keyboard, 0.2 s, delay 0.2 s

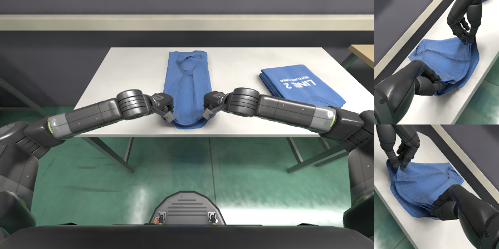R 90 462 376, -5 99 13, -41 -14 90, 0, tips 15 37 126, 21 51 126, 2 52 127, -13 48 122, -28 49 109. L -79 462 367, 6 99 13, -43 14 -89, 0, tips 17 -41 125, 22 -54 127, 3 -46 124, -13 -47 122, -28 -49 109. Base. Head 0 52. Camera 535, 0 83 56, 100 0 0

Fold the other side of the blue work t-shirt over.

-
